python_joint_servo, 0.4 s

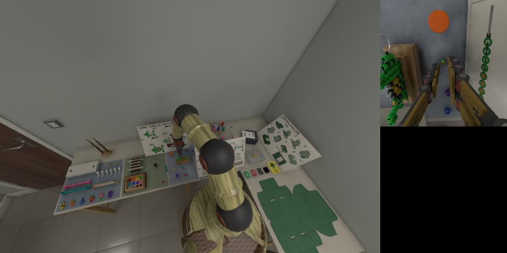R joints -8 43 42 77 0 18 105, 575 80 31, 0 0 -100, 99 -11 0, 16. Torso joints 423. Base. Camera 51 168 1108, 58 -21 -79, -33 -94 0
arm.servo_j([-0.145, 0.757, 0.738, 1.336, -0.007, 0.307, 1.835])
arm.gripper.move(0.016)
torso.move(0.423)
base.move(0.000, 0.000, 0.000)

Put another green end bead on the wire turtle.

arm.servo_j([-0.146, 0.787, 0.740, 1.316, -0.008, 0.296, 1.841])
